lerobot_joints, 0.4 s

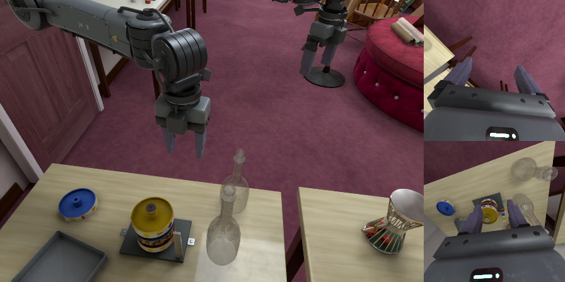R joints 10 -4 -21 81 18 -92 56, 469 -102 228, 0 1 -100, 80 60 0, 54. L joints 7 3 13 92 6 -100 -20, 461 362 274, 0 0 -100, 0 100 0, 94. Torso joints 582. Base. Camera 811 -326 627, -55 48 -68, 63 77 3
{"right_j1.pos": 10.1, "right_j2.pos": -3.6, "right_j3.pos": -21.5, "right_j4.pos": 81.4, "right_j5.pos": 18.3, "right_j6.pos": -92.3, "right_j7.pos": 56.4, "right_grip.pos": 57, "left_j1.pos": 7.1, "left_j2.pos": 2.8, "left_j3.pos": 13.3, "left_j4.pos": 92.5, "left_j5.pos": 6.4, "left_j6.pos": -100.1, "left_j7.pos": -19.8, "left_grip.pos": 100, "t1.pos": 581.9, "forward.pos": 0.0, "left.pos": 0.0, "turn_left.pos": 0.0}

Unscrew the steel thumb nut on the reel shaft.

{"right_j1.pos": 11.7, "right_j2.pos": -5.5, "right_j3.pos": -16.7, "right_j4.pos": 75.3, "right_j5.pos": 39.3, "right_j6.pos": -87.4, "right_j7.pos": 80.5, "right_grip.pos": 49, "left_j1.pos": 7.1, "left_j2.pos": 2.8, "left_j3.pos": 13.2, "left_j4.pos": 92.5, "left_j5.pos": 6.4, "left_j6.pos": -100.1, "left_j7.pos": -19.8, "left_grip.pos": 100, "t1.pos": 581.9, "forward.pos": 0.0, "left.pos": 0.1, "turn_left.pos": 0.0}
